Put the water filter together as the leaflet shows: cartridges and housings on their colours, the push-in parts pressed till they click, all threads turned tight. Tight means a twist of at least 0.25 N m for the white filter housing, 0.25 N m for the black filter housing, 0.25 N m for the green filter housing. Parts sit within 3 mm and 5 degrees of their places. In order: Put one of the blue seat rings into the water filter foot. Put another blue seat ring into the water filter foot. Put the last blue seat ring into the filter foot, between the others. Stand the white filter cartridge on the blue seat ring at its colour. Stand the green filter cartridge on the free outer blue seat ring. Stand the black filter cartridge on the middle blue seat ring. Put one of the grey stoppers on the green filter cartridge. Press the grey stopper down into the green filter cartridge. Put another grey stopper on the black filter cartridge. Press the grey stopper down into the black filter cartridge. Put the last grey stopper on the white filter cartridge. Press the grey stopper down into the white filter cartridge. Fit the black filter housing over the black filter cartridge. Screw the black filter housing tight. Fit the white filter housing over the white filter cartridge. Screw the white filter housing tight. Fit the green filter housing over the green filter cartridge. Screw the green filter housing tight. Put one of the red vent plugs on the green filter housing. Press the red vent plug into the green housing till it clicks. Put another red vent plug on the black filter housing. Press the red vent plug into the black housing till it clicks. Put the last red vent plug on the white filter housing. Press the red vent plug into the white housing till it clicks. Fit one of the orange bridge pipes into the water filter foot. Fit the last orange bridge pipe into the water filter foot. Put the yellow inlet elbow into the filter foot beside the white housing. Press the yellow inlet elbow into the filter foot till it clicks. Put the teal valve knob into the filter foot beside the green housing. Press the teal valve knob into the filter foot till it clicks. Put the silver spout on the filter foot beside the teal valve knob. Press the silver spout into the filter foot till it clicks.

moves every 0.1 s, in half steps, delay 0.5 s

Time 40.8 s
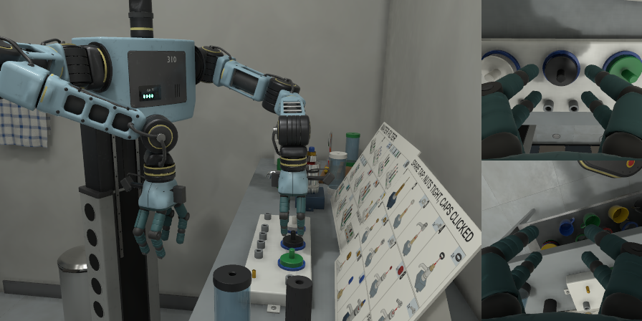C514 R463593441500600500540500592050t518467631i519533631m481533631r481467631e395506427 L532593477503600500486500401050t518533631i519467631m481467631r481533631e530529553

L516444626
L515452629502500503500
L515458632
L515464632
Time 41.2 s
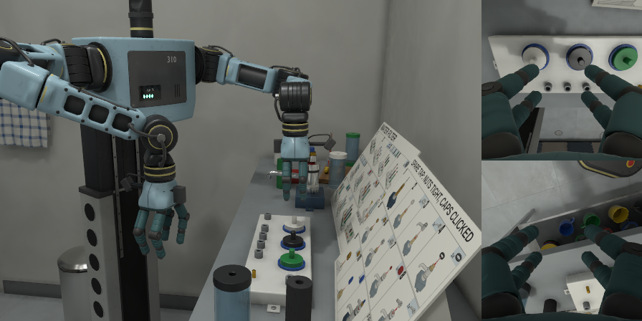C514 R463593441500600500539500592050t518467631i519533631m481533631r481467631e395506427 L534578488503600499486500401050t518533631i519467631m481467631r481533631e536524563

L514468634
L513472636
L511476637
L510480635
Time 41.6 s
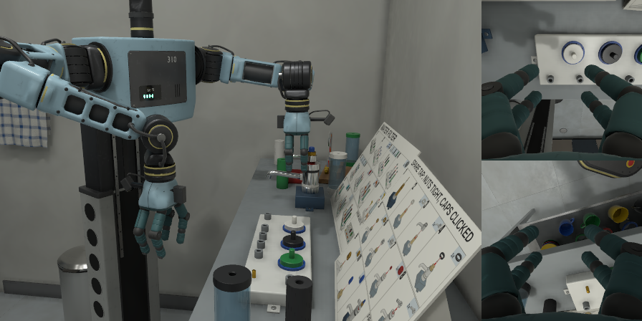C514 R463593442500600500540500592050t518467631i519533631m481533631r481467631e395506427 L537567513503600499486499401050t518533631i519467631m481467631r481533631e541519590

L510482635
L508484636
L508486636
L507490637
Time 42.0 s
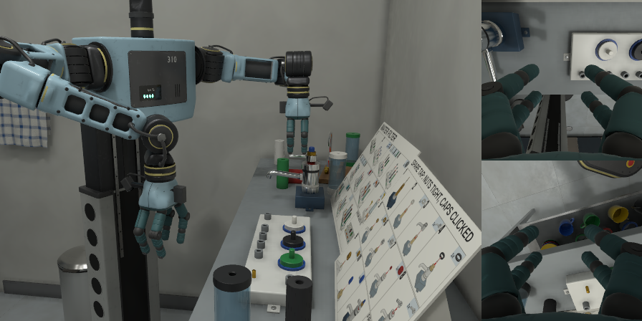C514 R463593442500600500539500592050t518467631i519533631m481533631r481467631e395506427 L540562533502600499486499401050t518533631i519467631m481467631r481533631e539516607

L507492637501500502500
L507494637e383470573
L504496637
L503498635
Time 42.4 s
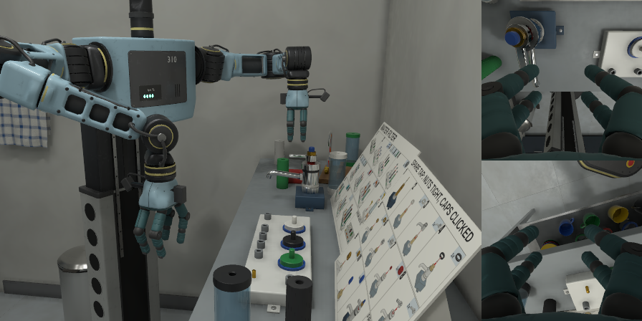C514 R463593442500600500540500592050t518467631i519533631m481533631r481467631e395506427 L542559560502600499486499401050t518533631i519467631m481467631r481533631e523510635

L501500636
L501502636e399488523
L501506636501500502500e408492516
L498508636e424498507
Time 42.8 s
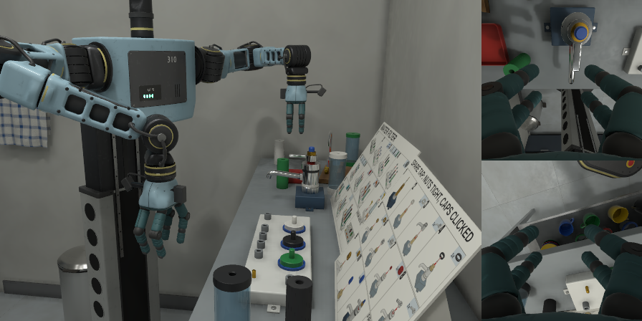C514 R463593442500600500539500592050t518467631i519533631m481533631r481467631e395506427 L544558585502600499486499401050t518533631i519467631m481467631r481533631e502503650

L498510636
L495512636
L495514636
L494516637e464502498
